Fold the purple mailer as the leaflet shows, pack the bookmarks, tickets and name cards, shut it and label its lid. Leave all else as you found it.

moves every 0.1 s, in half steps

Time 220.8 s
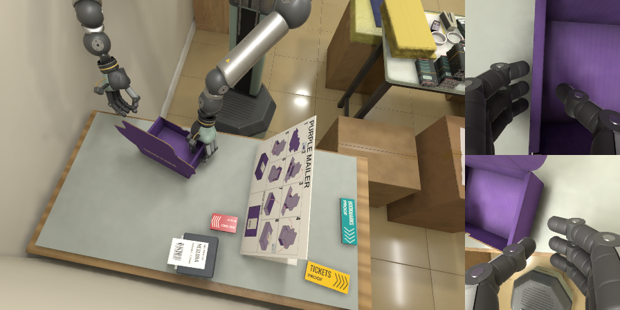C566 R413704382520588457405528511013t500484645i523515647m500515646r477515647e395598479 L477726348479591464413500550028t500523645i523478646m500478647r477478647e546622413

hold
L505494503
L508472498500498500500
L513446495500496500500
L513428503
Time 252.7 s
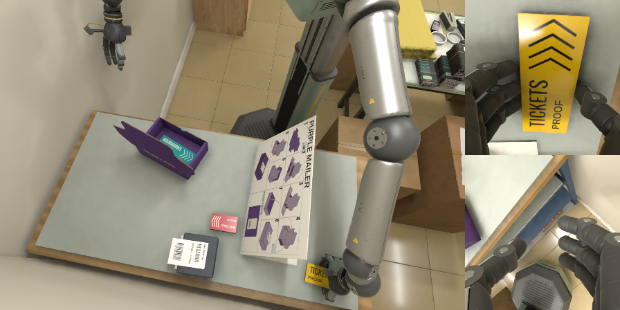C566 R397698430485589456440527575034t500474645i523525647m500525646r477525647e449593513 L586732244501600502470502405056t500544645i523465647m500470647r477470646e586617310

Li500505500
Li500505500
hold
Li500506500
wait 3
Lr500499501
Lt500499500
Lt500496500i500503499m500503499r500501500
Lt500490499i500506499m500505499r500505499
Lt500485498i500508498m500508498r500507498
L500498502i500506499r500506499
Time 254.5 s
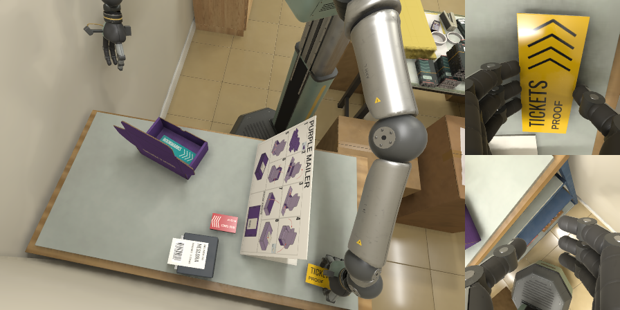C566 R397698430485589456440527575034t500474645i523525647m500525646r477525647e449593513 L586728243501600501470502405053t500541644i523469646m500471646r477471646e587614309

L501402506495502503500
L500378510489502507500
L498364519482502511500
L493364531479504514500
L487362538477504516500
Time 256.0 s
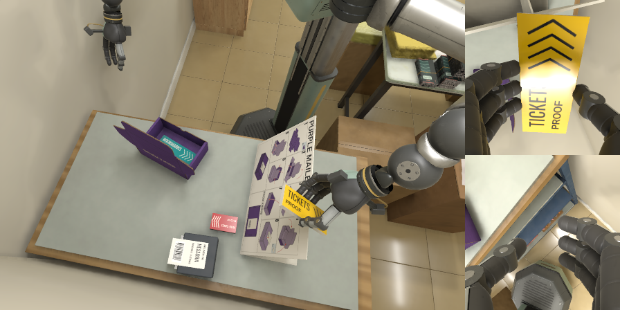C566 R397698430485589456440527575034t500474645i523525647m500525646r477525647e449593513 L547650284445583492469471409053t500541644i523469646m500471646r477471646e644592339

L410508594516510508500
L417530597515508501500e473512465
L422548600514508499500e468518463
L424562603514508497500
L427572605514506497500
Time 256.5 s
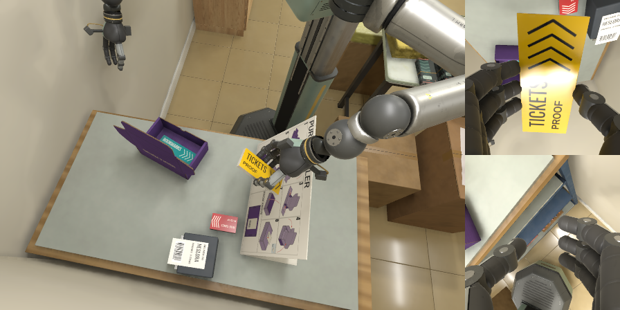C566 R397698430485589456440527575034t500474645i523525647m500525646r477525647e449593513 L525662311446584507462483409053t500541644i523469646m500471646r477471646e636596330

L427580606514506497500
L427582605512508497500
L426582601512508497500
L424580593514506497500
L424572583514506497500
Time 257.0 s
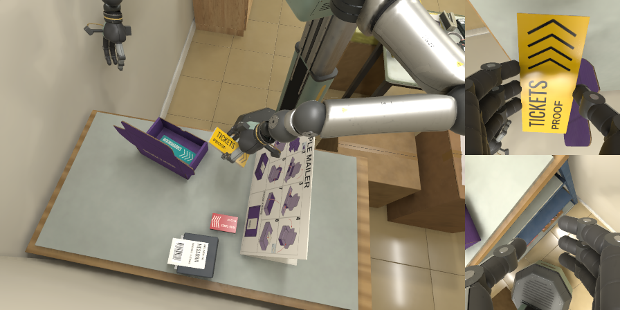C566 R397698430485589456440527575034t500474645i523525647m500525646r477525647e449593513 L504685338450584520456496410053t500541644i523469646m500471646r477471646e614596315

L420564575512506497500
L415548564503506489500
L409532555492504477500e318508471
L403522549487502470500
L397516542484502467500
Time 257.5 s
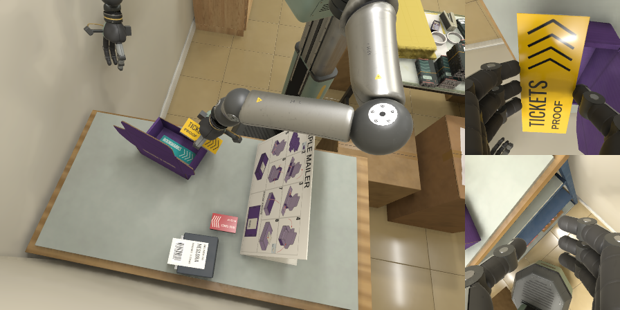C566 R397698430485589456440527575034t500474645i523525647m500525646r477525647e449593513 L480696353467593519453502412053t500541644i523469646m500471646r477471646e570600307

L396518544483502465500
L396518538481502465500
L403522532481504464500
L422532519482504469500
L451550500486502479500
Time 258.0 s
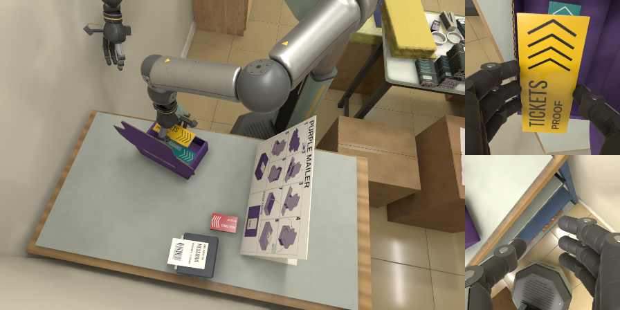C566 R396698430485589456440527575034t500474645i523525647m500525646r477525647e449593513 L456703360496600505451502413053t500541644i523469646m500471646r477471646e520599327

L474548488493500489500
L494522491
L503502495
hold
hold
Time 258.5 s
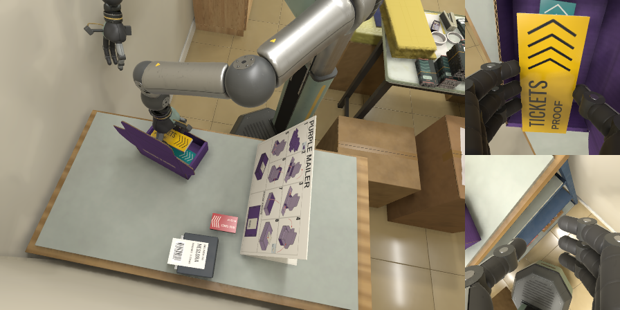C566 R397698430485589456440527575034t500474645i523525647m500525646r477525647e449593513 L453709358501600502452502413053t500541644i523469646m500471646r477471646e514603333

Li500504500r500508498
L500506500
L498540492
L496572484e478538528
L499576488e482542527
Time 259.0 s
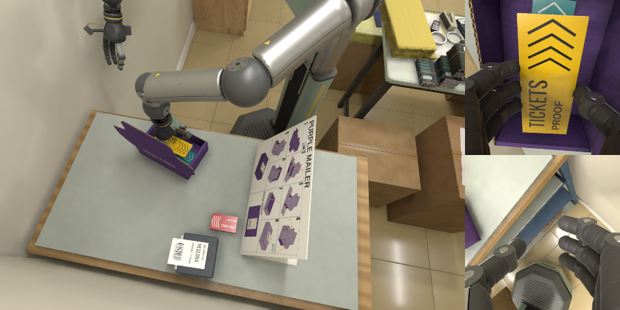C566 R397698430485589456440527575034t500474645i523525647m500525646r477525647e449593513 L452720356501600502452502413053t500541644i523469647m500471646r477471646e512607336

L499560496
L502544500
L502526500
L504512501
Lt500490499i500503500m500507499r500506499
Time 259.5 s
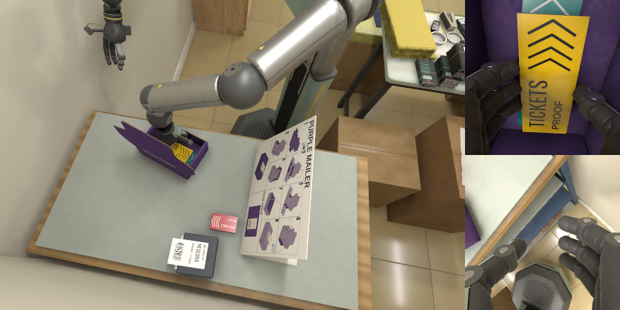C566 R397698430485589456440527575034t500474645i523525647m500525646r477525647e449593513 L451729356501600502451502413053t500541644i523469647m500471646r477471646e511614339

Lt500496500i500501500m500502500r500502500
Lt500501500i500499500m500499500r500499500
hold
Lt500501500i500499500m500499500r500499500
Lt500501500i500499500m500499500r500499500
Lt500503500i500497500m500497500r500497500
Lt500505500i500496500m500496500r500496500
Lt500504500i500496500
Lt500501500i500494500m500494500r500494500
Lt500499500i500495500m500494500r500493500
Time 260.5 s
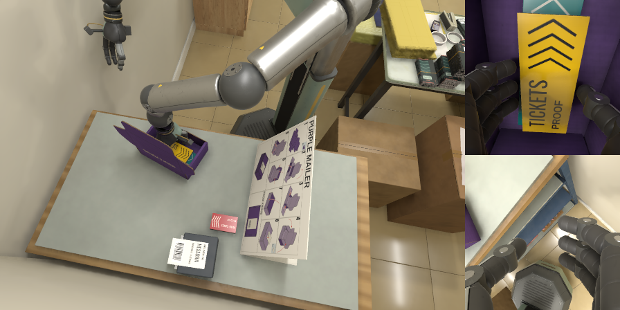C566 R397698430485589456440527575034t500474645i523525647m500525646r477525647e449593513 L451729356501600502451502413065t500547645i523464647m500465647r477465646e511614339

Lt500497500
Lt500497500
Lt500496500
hold
hold
hold
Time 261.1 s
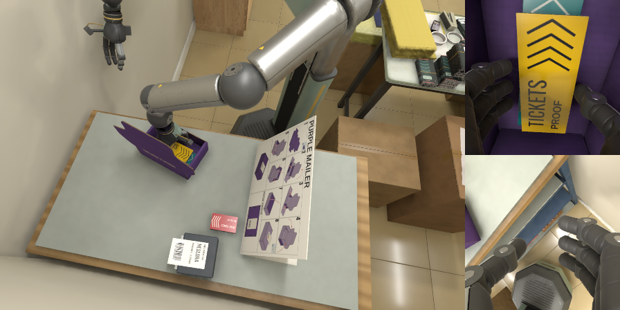C566 R397698430485589456440527575034t500474645i523525647m500525646r477525647e449593513 L452729356501600502451502413065t500543645i523460647m500460647r477460646e511614339

hold
L504498499
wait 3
L504468501
L504434501
L503408503
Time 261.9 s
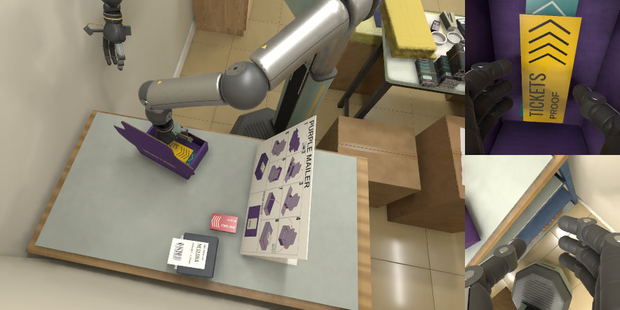C566 R397698430485589456440527575034t500474645i523525647m500525646r477525647e449593513 L452724355500600502452502413065t500543645i523460647m500460647r477460646e512610336

L511396512502500500500
L530398523515498501500
L554416528532496503500e563462439
L581444519549492506500e610486419
L600464506559490514500t500501500i500498500m500498500r500498500e653506411
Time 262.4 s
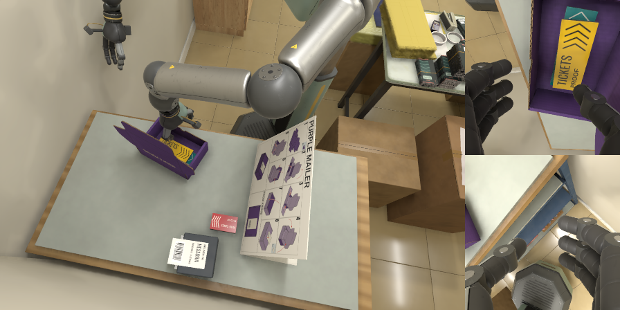C566 R396698431485589456440528575034t500474645i523525647m500525646r477525647e449593513 L462699361497597523454519413065t500543645i523460647m500460647r477460646e529599321

L602482479544488528500t500503500i500496500m500496500r500496500e678514421
L591494459521484542500e688512443
L587500442508480550500e700514467
L584500424506480550500
L582500406504480549500
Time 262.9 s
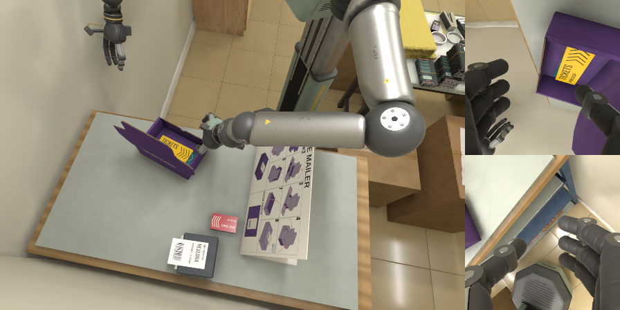C566 R397698430485589456440527575034t500474645i523525647m500525646r477525647e449593513 L484697351463584540458523412071t500545645i523457647m500457647r477456646e582602307

L577500395497480538500
L572500390487480522500
L563500390471482484500
L554498392459482450500
L540496393456482439500
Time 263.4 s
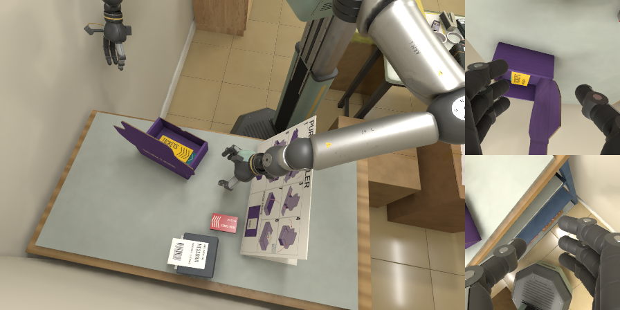C566 R397697430485589456440527575034t500474645i523525647m500525646r477525647e449593513 L504697318452586516472503404071t500545645i523456647m500456647r477456646e605598312

L525498391462484439500
L501508388481486449500
L483518389498488457500e358508477
L479530415506488466500
L478538444505490472500
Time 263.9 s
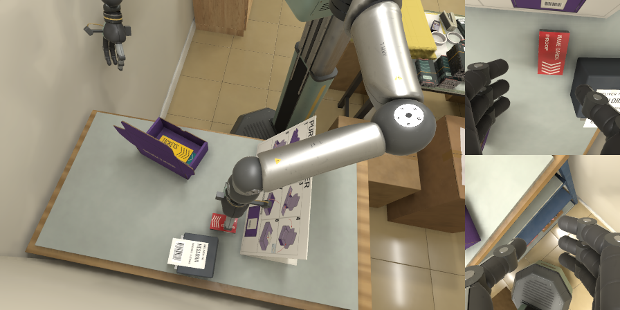C566 R397698430485589456440527575034t500474645i523525647m500525646r477525647e449593513 L505702289492600500483499401071t500545645i523456647m500456647r477456646e577600307

L490562478504494483500
L495576497
L503556503
L503520503
hold
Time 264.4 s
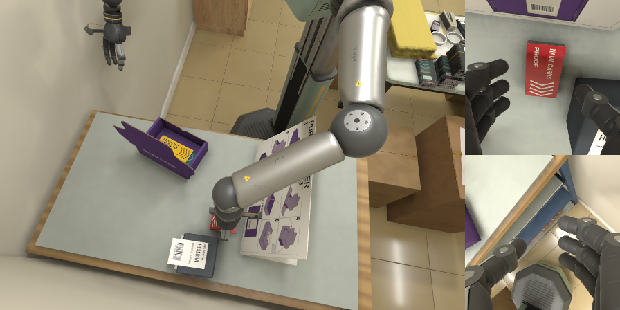C566 R397698430485589456440527575034t500474645i523525647m500525646r477525647e449593513 L504716285500600502486502401071t500545645i523456647m500456647r477456646e564606308

hold
hold
hold
L499498504
L499496504
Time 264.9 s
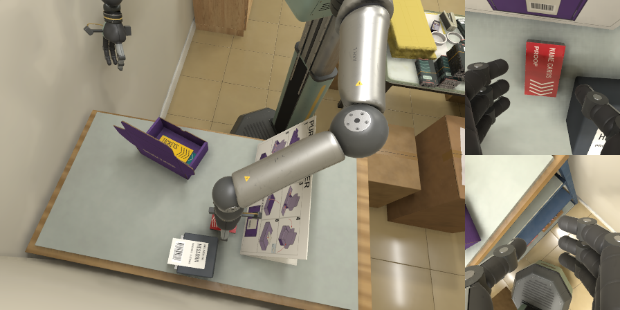C566 R397698430485589456440527575034t500474645i523525647m500525646r477525647e449593513 L504716285500600502486502401071t500545645i523456647m500456647r477456646e564606308

hold
L501496504
hold
hold
L505542503500502498500
L507582504500504500500t500498500i500502500m500502500r500502500
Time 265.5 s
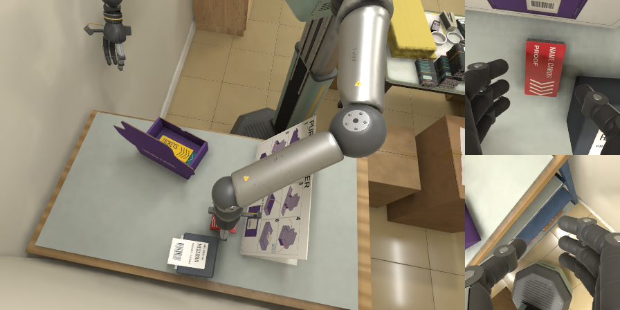C566 R397698430485589456440527575034t500474645i523525647m500525646r477525647e449593513 L504719285500600502485502401071t500545645i523456647m500456647r477456646e562608309

L505580505t500495500i500505500m500505500r500505500
L502552501
L503524503t500495500i500505500m500505500r500505500
Lt500495500i500505500m500505500r500505500
Lt500495500i500505500m500505500r500505500
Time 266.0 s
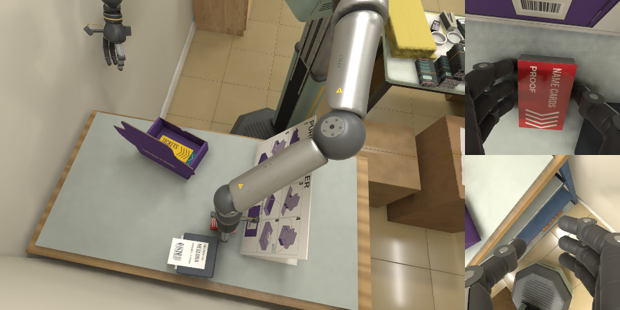C566 R397698430485589456440527575034t500474645i523525647m500525646r477525647e449593513 L504732286500600502484502401060t500540645i523462647m500462647r477462646e558614311

Lt500495500i500505500m500505500r500505500
Lt500495500i500505500m500505500r500505500
Lt500495500i500505500m500505500r500505500
Lt500501500i500500499m500501500r500505500
Lt500496500i500502500m500502500r500501500
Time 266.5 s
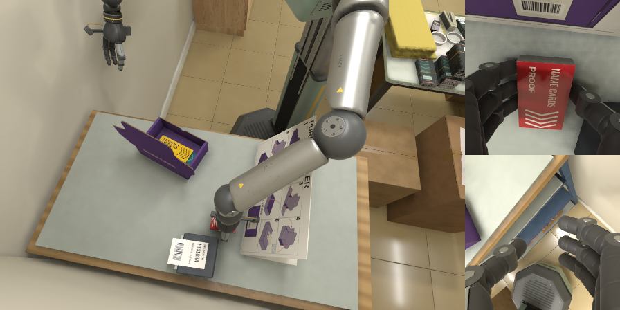C566 R397698430485589456440527575034t500474645i523525647m500525646r477525647e449593513 L504732286500600502484502401052t500537645i523467647m500467647r477467647e559614311

Lt500490498i500504499m500504499r500503499
Lt500485497i500507499m500506499r500505499
Lm500507499r500506499
L500494502t500486498i500508499m500508499r500507499
L500468502
L501434504
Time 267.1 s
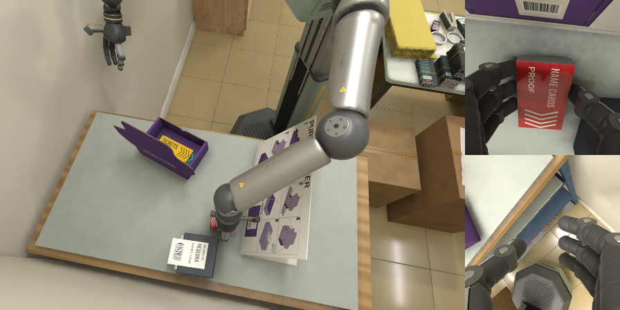C566 R397698430485589456440527575034t500474645i523525647m500525646r477525647e449593513 L504728286500600502484502401050t500535645i523467647m500467647r477467646e559613310

L505400511498502507500
L510382524495504514500
L519390551493506520500
L523408579494508524500
L517426595499510531500
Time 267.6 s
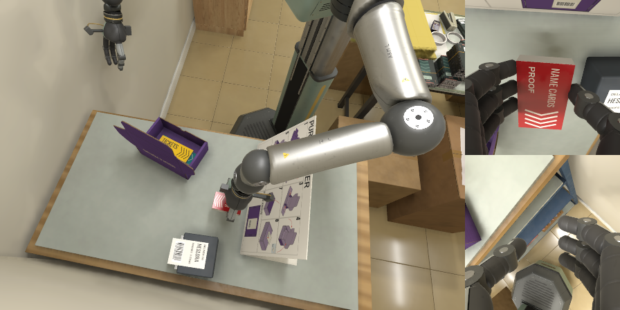C566 R397698430485589456440527575034t500474645i523525647m500525646r477525647e449593513 L508701298483598497479494402050t500535645i523467647m500467647r477467646e585601307

L502456607511512543500
L484482617526516553500
L463496625542518564500
L446498623547520556500
L435498621536520528500
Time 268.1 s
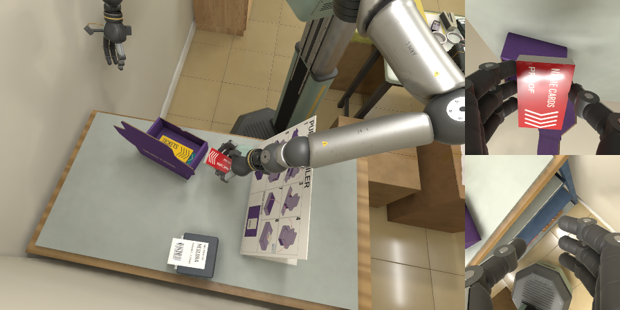C566 R397698430485589456440527575034t500474645i523525647m500525646r477525647e449593513 L500697327444579526468508406050t500535645i523467647m500467647r477467646e604598311

L423500622522522497500
L414500620511522469500e349524471
L412498610501520452500e304512482
L416494585494520450500e291502504
L422498567494520450500
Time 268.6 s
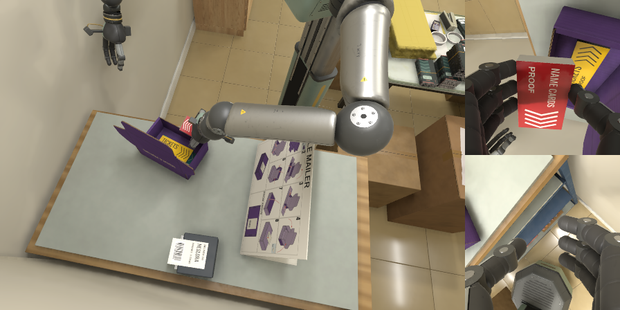C566 R396698430485589456440527575034t500474645i523525647m500525646r477525647e449593513 L476697358478589541456528415050t500535645i523467647m500467647r477468646e564603308

L423502546487516454500
L418514518459512469500
L417532496440512482500
L437552478447508493500
L465558476465504498500
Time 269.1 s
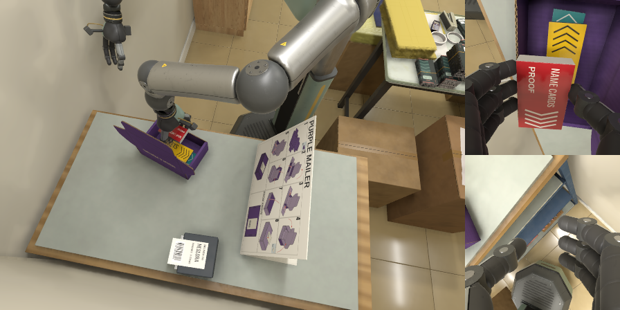C566 R396698431485589456440528575034t500474645i523525647m500525646r477525647e449593513 L456706358501600506452506412050t500535645i523467647m500467647r477468646e520600328

L489538480484502500500
hold
hold
hold
L502500501
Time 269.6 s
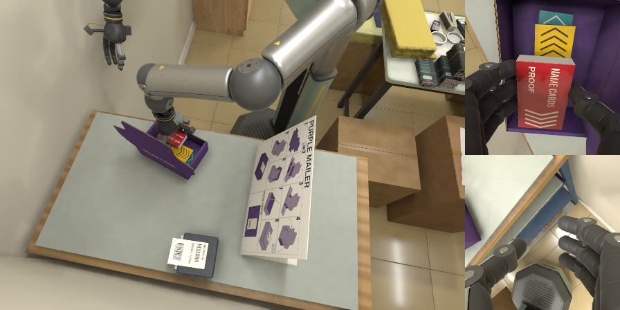C566 R397698430485589456440527575034t500474645i523525647m500525646r477525647e449593513 L456709356501600502452502413050t500535645i523467647m500467647r477468646e516602331

hold
L502502501
L504502499
hold
hold
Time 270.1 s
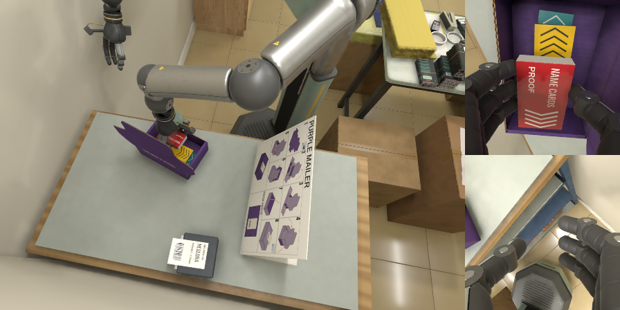C566 R397698430485589456440527575034t500474645i523525647m500525646r477525647e449593513 L456710356501600502452502413050t500535645i523467647m500467647r477468646e516603331

hold
L496542493
L492582483e475544531
L495576487e482542527
L497544495e486526520
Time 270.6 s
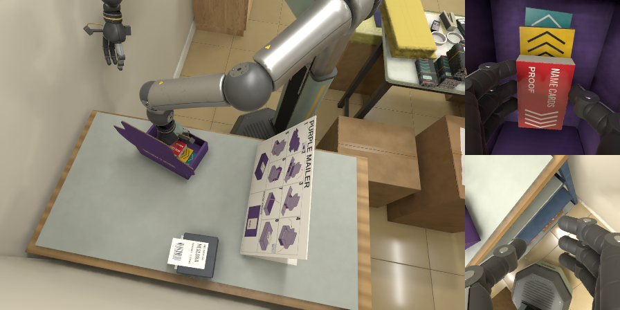C566 R396698430485589456440527575034t500474645i523525647m500525646r477525647e449593513 L454724353501600502452502413050t500535645i523467647m500467647r477468646e514609335

L504520501e494516510
Lt500489498i500505499m500506499r500505499
L505498503t500496500i500502500m500502500r500502500
Lt500501500i500499500m500499500r500499500
hold
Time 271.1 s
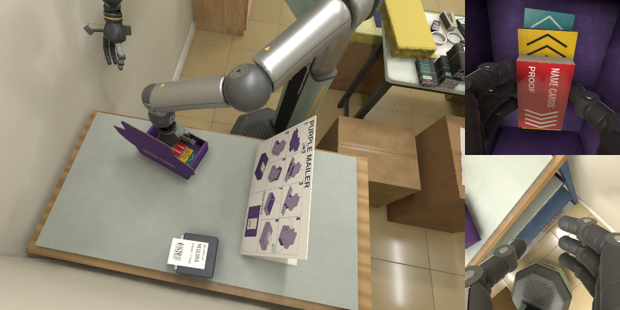C566 R397698430485589456440527575034t500474645i523525647m500525646r477525647e449593513 L454725354501600502452502413053t500537645i523466647m500466647r477467647e513611335

Lt500501500i500499500m500499500r500499500
Lt500501500i500499500m500499500r500499500
Lt500503500i500497500m500497500r500497500
Lt500506500i500495500m500494500r500495500
Lt500504500m500495500r500495500
hold
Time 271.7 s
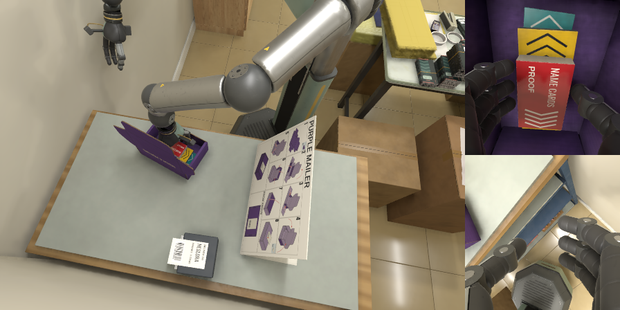C566 R397698430485589456440527575034t500474645i523525647m500525646r477525647e449593513 L454725354501600502452502413060t500540645i523463647m500462647r477463647e513611335

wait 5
L504496499
hold
hold
hold
R500468502489532490500 L502468501t500499500i500501500m500501500r500501500
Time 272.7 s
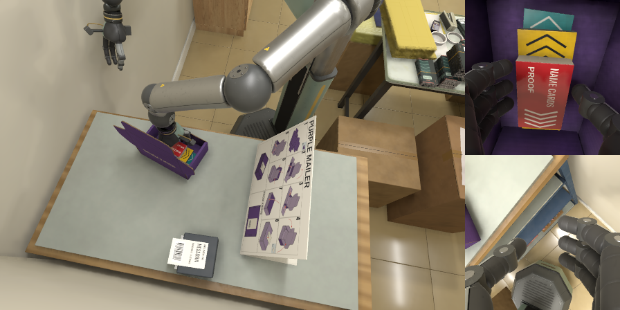C566 R397698430485589456440527575034t500474645i523525647m500525646r477525647e449593513 L454725353501600502452502413063t500541645i523461647m500461647r477461647e514611335

R499436504478562479500 L505436505t500495500i500503500m500503500r500503500
R500422508475572475500 L516412523t500497500
R502424508475574475500 L524404539499500502500t500494500i500506500m500506500r500506500
R501424504475576475500 L522396530494500516500t500492500i500508500m500508500r500508500
R500426502475574475500 L514390513487500532500t500489500i500511500m500511500r500511500
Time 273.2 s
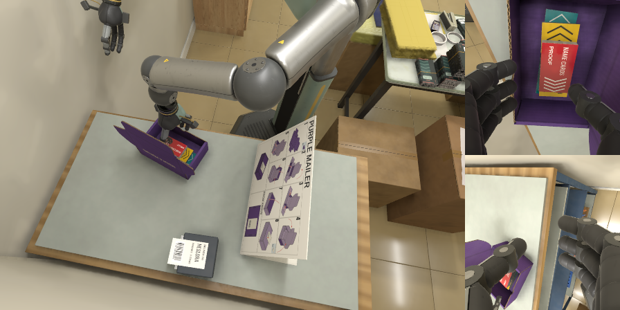C566 R396679432472583451504552585034t500474645i523525647m500525646r477525647e452591528 L458702359495600499452497413053t500536645i523466647m500466647r477466647e520599327

R500424500475574475500 L509380504484500543500t500497500i500501500m500502500r500501500e561438456
R500426500475574475500e505482511 L509380502484500543500t500493498i500504499m500504499r500504499
R499424502475574475500 L507420502491500529500t500497500i500502500m500503500r500502500
R499432502476568477500 Lt500498500i500501500m500502500r500501500
R499460502484544485500 L500500500t500494499i500503500m500504500r500503500
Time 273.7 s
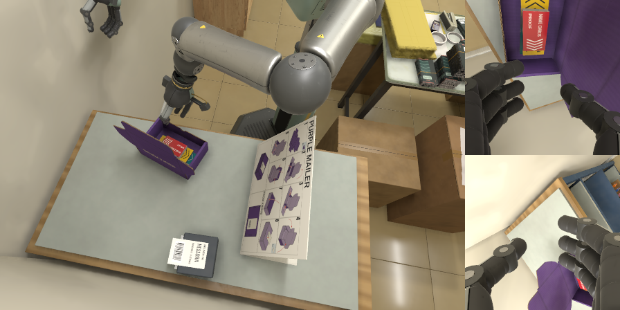C566 R395659432457579456564561547034t500474645i523525647m500525646r477525647e454587532 L458679359467594489456475414038t500529645i523472647m500473647r477472646e532587319

Lt500498500m500502500
Lt500497500r500502500
Lt500493498i500504499m500505499r500504499
Lt500501500i500501500m500501500r500501500
R504496501
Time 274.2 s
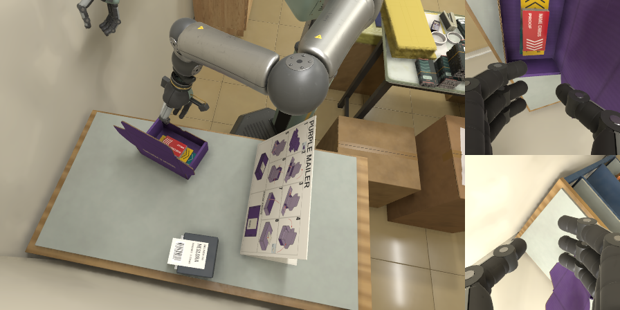C566 R394658432456579457569560541034t500474645i523525647m500525646r477525647e454587532 L458680359467594490456475414029t500523644i523476646m500477646r477476646e532587319

R504496501 L502498501m500498500
R506496499 Lt500502501
hold
hold
hold
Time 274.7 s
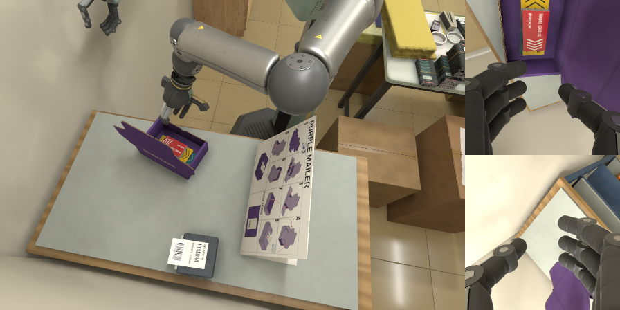C566 R395657432456579457569560541034t500474645i523525647m500525646r477525647e454586532 L458680359467594490456475414034t500527645i523475646m500475646r477475646e532587319

B500500502
B501497510
B502493524
B504489539
B505486551
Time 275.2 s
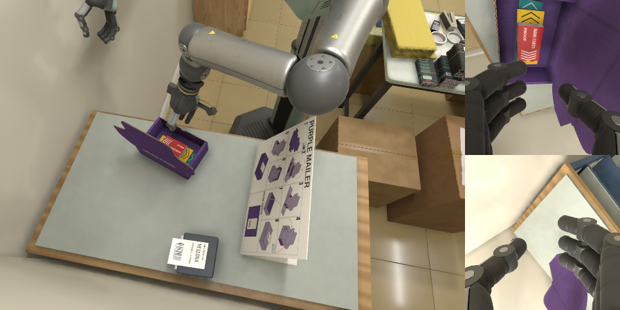C566 R395657419460579454565560547034t500474645i523525647m500525646r477525647e447586526 L465680353468594487463475410034t500527645i523475646m500475646r477475646e540587319

B506483561
B507481567
B507480570
B507481570
B507482567
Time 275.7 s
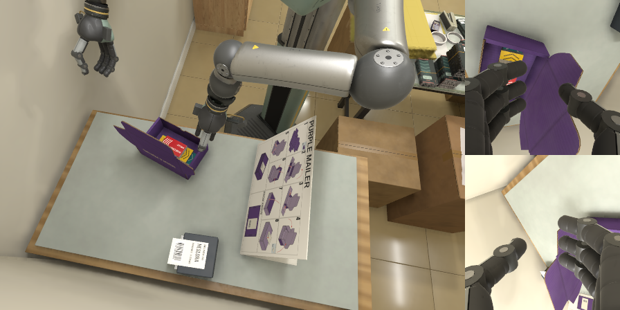C566 R402658386472579446552560560034t500474645i523525647m500525646r477525647e426586500 L484680338472594480485475404034t500527645i523475646m500475646r477475646e568587323

B507483560
B505486550
B503490538
B502494523
R505496503500500500500 B501498508
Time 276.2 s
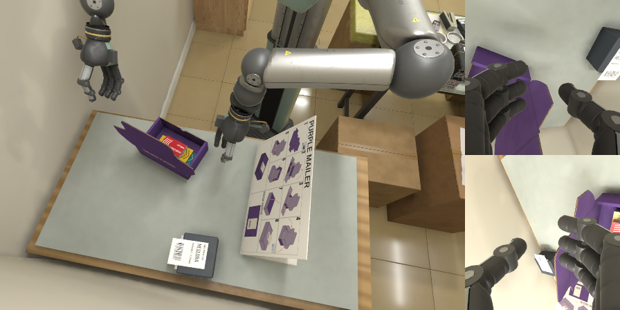C566 R411658363481579442541560568034t500474645i523525647m500525646r477525647e416586479 L501680330476594476501475403034t500527645i523475646m500475646r477475646e586587329

R503496503
hold
hold
hold
L500500502
R500508502e501512496 L500508502e496512501
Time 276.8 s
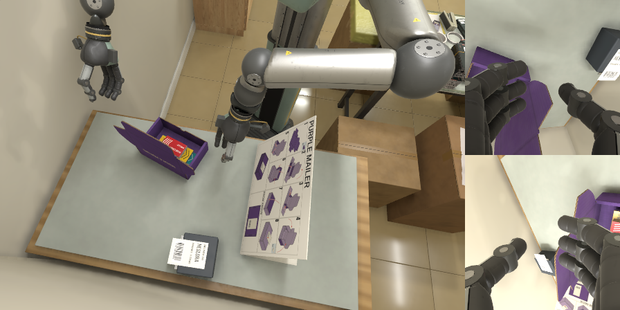C566 R411657363482579442541560569034t500474645i523525647m500525646r477525647e416586479 L501680329476594475502475403034t500527645i523475646m500475646r477475646e586587329

R503524503e501528496 L502524501e498528500
R503540503e501544496 L502538501e498542500
R500548502e501550494 L502548501e496550499
R500554500e501552494 L500554502e496552499
R502548501e501548494 L500550502e496550499
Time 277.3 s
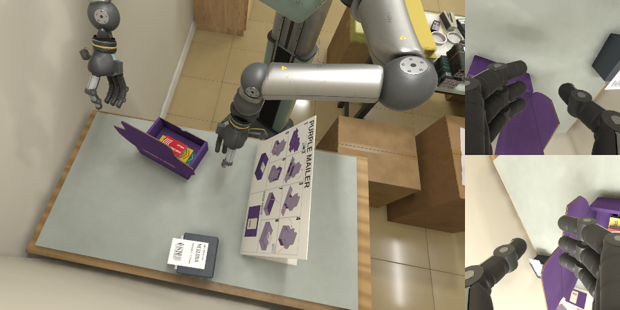C566 R411669363482579442541560569034t500474645i523525647m500525646r477525647e416597479 L501691329476594475502475403034t500527645i523475646m500475646r477475646e585598329

R503540503e501542496 L502540501e498542500
R502532501e501540496 L502534501e498540500
R502528501e501540496 L503528503e498538500
R502516501e501526496 L502516501e498524500
R500502502
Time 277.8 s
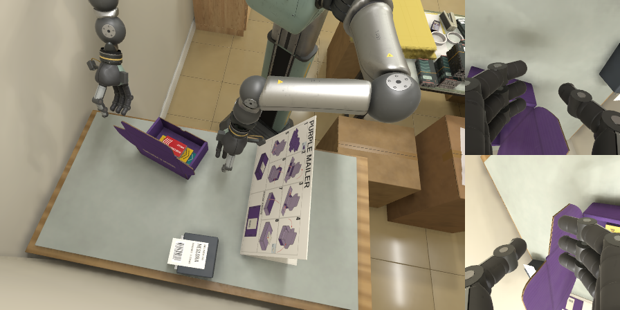C566 R411678363482579442541560569034t500474645i523525647m500525646r477525647e416607479 L501700329476594475501475403034t500527645i523475646m500475646r477475646e586608329

L500498502
hold
hold
R499508488517500486500 L459438492500522498500
R496516476534500471500 L416382484500544498500
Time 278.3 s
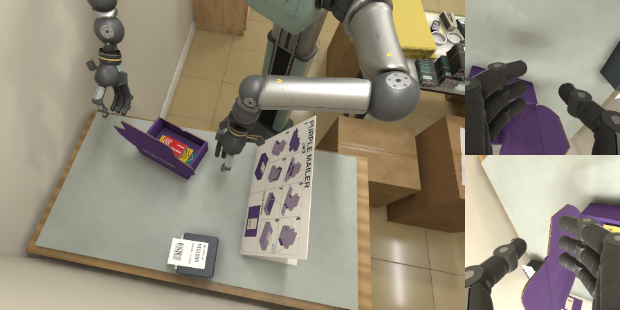C566 R411678364483580443542558570034t500474645i523525647m500525646r477525647e417606476 L500699330476594476500475403034t500527645i523475646m500475646r477475646e584606329

R495518470539500468500 L406390480500552498500
R496522474536500469500e554484377 L422434478499550496500
R502508483524500480500 L432476476498538499500
R503496495509502494500 L442512475498524500500e445504510
L466520486
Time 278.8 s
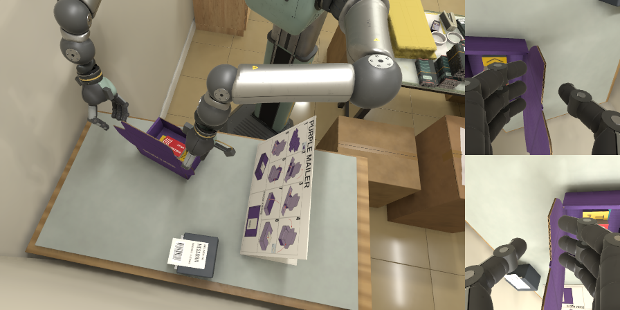C566 R410683357505595468553524581034t500474645i523525647m500525646r477525647e426603453 L477681323470595487460476412034t500527645i523475646m500475646r477475646e570599333

R500498508 L487506497498504500500
hold
hold
hold
hold
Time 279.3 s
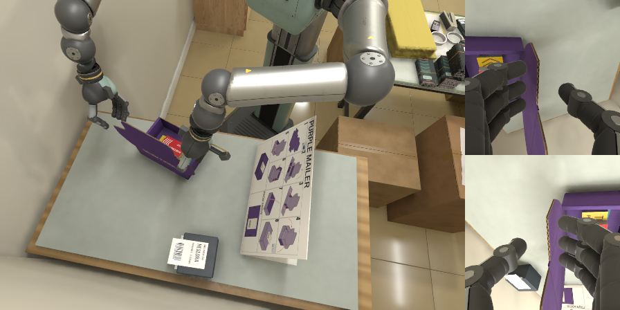C566 R410682358504595468553525581034t500474645i523525647m500525646r477525647e426603453 L474682321470595487457475413034t500527645i523475646m500475646r477475646e569599333

R500500502
R500502502
hold
L502500501
L502500501
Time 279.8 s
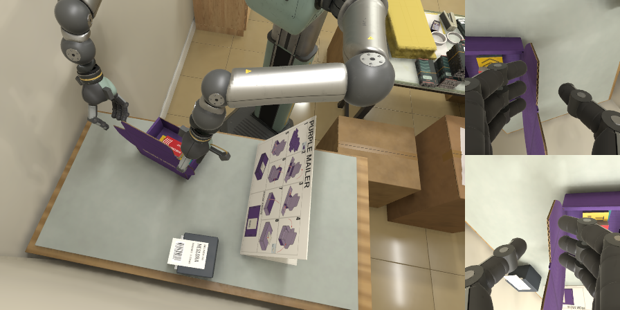C566 R410683357504595468553525581034t500474645i523525647m500525646r477525647e426603453 L474683321470595487457475413034t500527645i523475646m500475646r477475646e569599333

hold
R502504501t500503500i500497500m500498500r500497500 L500504502t500497500i500502500m500502500r500502500
R506520499500498498500t500505500i500495500m500495500r500495500 L497520503502500500500t500495500i500505500m500505500r500504500
R507532496501496498500t500502500i500499500m500499500r500499500 L495534503r500504500
R507534496t500509497i500495499m500496499r500496499 L493536504t500497499i500501500m500501500r500501500
